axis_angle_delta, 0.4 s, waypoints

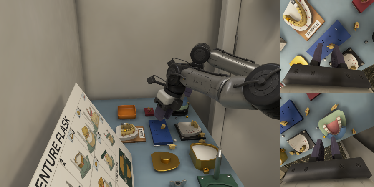R 497 -198 111, 26 0 -97, 0 -100 0, 21. L 575 -34 77, 34 -5 -94, -58 -80 -17, 28. Base. Camera 474 751 501, 21 -90 -39, -97 -22 -1

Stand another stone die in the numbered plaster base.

right position: 0.0 0.0 0.0
left position: 0.1 1.2 -0.5; rotation: 0.27 0.28 -0.92 37.3
base: 0.0 0.0 0.0
